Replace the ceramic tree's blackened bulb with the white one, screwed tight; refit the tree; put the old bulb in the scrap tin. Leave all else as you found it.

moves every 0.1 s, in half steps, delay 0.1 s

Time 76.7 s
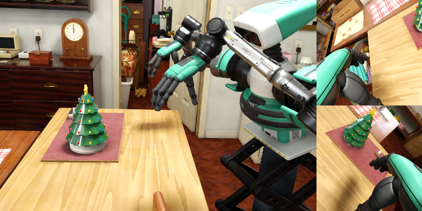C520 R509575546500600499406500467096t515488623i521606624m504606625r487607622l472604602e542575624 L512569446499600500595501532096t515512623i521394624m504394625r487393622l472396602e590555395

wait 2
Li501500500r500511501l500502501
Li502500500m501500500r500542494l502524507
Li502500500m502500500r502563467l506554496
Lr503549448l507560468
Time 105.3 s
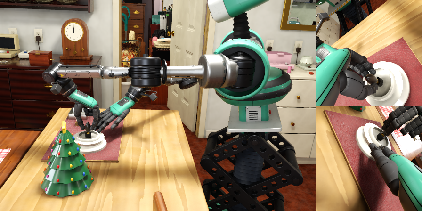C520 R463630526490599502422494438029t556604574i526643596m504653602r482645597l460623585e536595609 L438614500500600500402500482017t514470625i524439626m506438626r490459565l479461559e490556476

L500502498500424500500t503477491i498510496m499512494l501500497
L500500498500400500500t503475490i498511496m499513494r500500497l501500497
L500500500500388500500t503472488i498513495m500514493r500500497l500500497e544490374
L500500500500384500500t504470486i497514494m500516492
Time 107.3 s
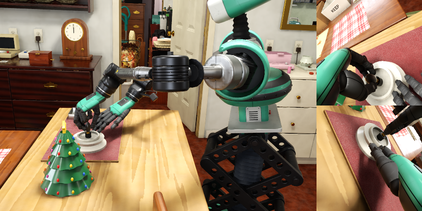C520 R463630526490599502422494438029t556604574i526644596m504654602r482645597l460623585e535595609 L438614501500600501592500540013t514467624i524440624m505439625r490457556l478458551e506546439

Rm504481516 L496500498496382498500
Rm504482515 L496500498496384498500
L498500496496384498500e467516586
Rm504482516 L500500496498384498500e475500585
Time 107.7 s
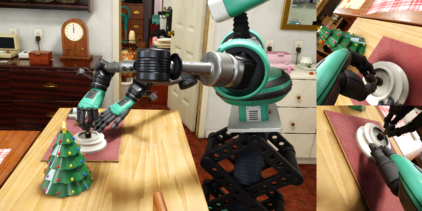C520 R463630526490599502422494438029t556604574i526644596m505654602r482645597l460623585e535595609 L437614501499600501531499595013t513468624i523440624m505439625r490457556l478458551e495547458

L500500496498398498500e481492577
L498498498498422498500
L500498498498452498500t504474489e494504534
L500500498500478498500
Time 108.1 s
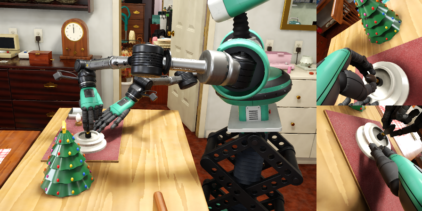C520 R463630526490600503422494438029t556604574i527644596m505654601r482645597l460623585e535594609 L437614501499600500460500592013t513467624i523440624m505439625r490457556l478458551e491547472

Rm503481517
hold
Lt504474490
Lt502487496i499505498m500506497
L500498498t500501500i500499500m500500501
L500498498500502498500m500499500
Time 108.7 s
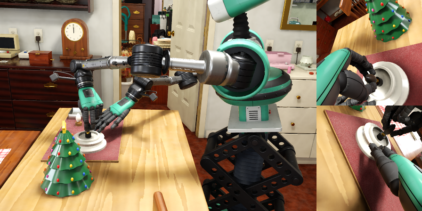C520 R463630526490600502422494438029t556604574i526644596m505654601r482645597l460623585e535595609 L437614501499600500452500588013t514468624i523440624m505439625r490457556l478458551e491548474

Lt500501500i500498500m500498500
Rm503481517 L498500500500510500500t500501499i500498500m500498499
L498500500500524500500t500502500i500497500m500497500
L500500500500546498500t501505500i500495500m500495500r500501502l500501501
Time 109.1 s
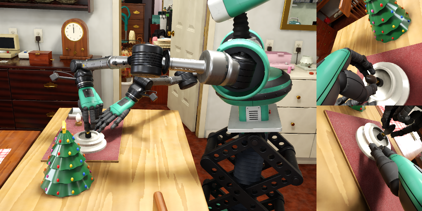C520 R463630526490599502422494438029t556604574i526644596m505653602r482645597l460623585e535595609 L437614500499600500454500589019t513471624i524438625m505437625r490457556l478458551e491547474

Rm503481517 L500502500500566498500m501496500r500502506l501502505
L498502500500586500500t501503500i500496501m501497500r500501504l500501504e515470451
L498500500502604500500r500501503l500501503
Rm503481517 L500500502502614498500t501500500r500502504l501502503e531472422
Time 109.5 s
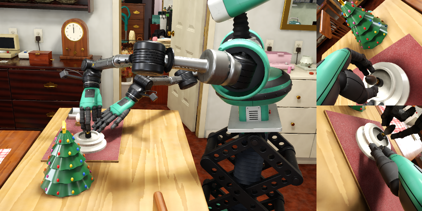C520 R463630526490599502422494438029t556604574i526644596m504653602r482645597l460623585e535595609 L437614501500600500499500600028t514475624i524433625m506432625r490459560l478460555e493543466

L500502502502618498500
L500502502502620500500r500500502l501501502e548490407
L502502500502620500500r500500502l500500501e556514401
L502500500502618500500r500499502l500499501
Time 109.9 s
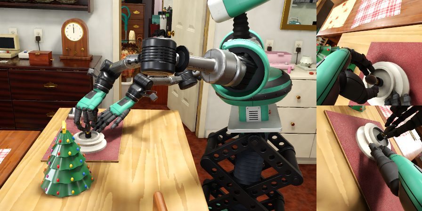C520 R463630526490599502422494438029t556604574i526644596m504653602r482645597l460623585e535595609 L437614501500600500575500566029t515476624i524431626m506431625r490461564l479462558e501539448

L500502498502618500500
L498500500504608500500l500499501
L498502498504594500500
L496502498504582500500
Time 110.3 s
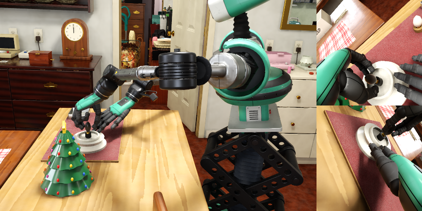C520 R463630526490599502422494438029t556604574i526644596m504653602r482645597l460623585e536594609 L438613501501600499599499487029t515476624i524431626m506431625r490460566l479461559e513545431

L496502496504578500500e513504487
L496500498502576500500
L494498498502574500500e494522504
L496500496502576498500
